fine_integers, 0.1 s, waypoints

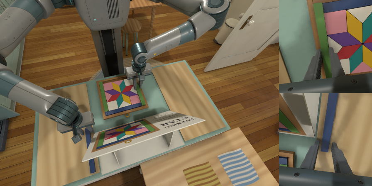R 672 -244 27, 0 0 -100, 0 -100 0, 34. L 498 76 36, 1 0 -100, -1 -100 0, 20. Base. Camera 903 -82 701, -47 20 -86, 31 95 5
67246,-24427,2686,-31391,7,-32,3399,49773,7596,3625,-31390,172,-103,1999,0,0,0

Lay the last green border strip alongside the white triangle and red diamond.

67230,-24257,2687,-31452,110,31,3399,49792,7603,3386,-31423,35,52,30,2,27,6
